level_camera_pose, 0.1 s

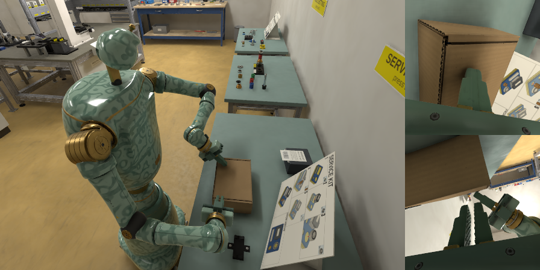R 43 742 522, 16 35 92, -98 -4 18, 7. L 78 760 736, 66 74 -13, 73 -68 -13, 0. Base. Camera 853, -2 62 78, 100 4 0
R511686380516535592402496518007 L519690434566574487573432487000 B500500500

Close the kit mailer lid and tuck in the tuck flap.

R516684380515547587402499518009 L520691434566574488573433487000
